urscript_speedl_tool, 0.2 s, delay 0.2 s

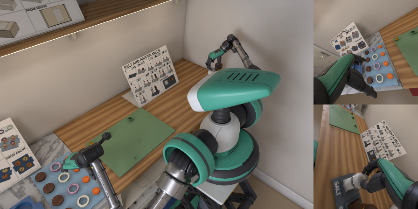R 392 848 1376, 0 100 0, -99 0 -12, 23, tips 15 28 125, 24 66 125, 6 66 125, -10 40 66, -21 39 60. L -296 798 521, 0 100 0, 88 0 -47, 96, tips 15 12 123, 21 -106 124, 4 -106 125, -13 -107 122, -28 -104 102. Base. Camera 1037, 0 65 76, 100 0 0

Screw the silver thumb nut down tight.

speedl(in_tool([0.000, 0.000, 0.000, 0.00, 0.00, 0.00]), a=5) # right
rq_move(251) # right
set_thumb([0.006, 0.059, -0.021]) # right
set_index([-0.003, -0.032, -0.010]) # right
set_middle([0.000, -0.033, -0.012]) # right
set_ring([0.000, 0.000, -0.007]) # right
set_little([-0.001, 0.000, -0.005]) # right
speedl(in_tool([0.000, 0.000, 0.000, 0.00, 0.00, 0.00]), a=5) # left
rq_move(0) # left
set_thumb([0.000, 0.000, 0.000]) # left
set_index([0.000, 0.000, 0.000]) # left
set_middle([0.000, 0.000, 0.000]) # left
set_ring([0.000, 0.000, 0.000]) # left
set_little([0.000, 0.000, 0.000]) # left
set_base([0.000, 0.000, 0.00])
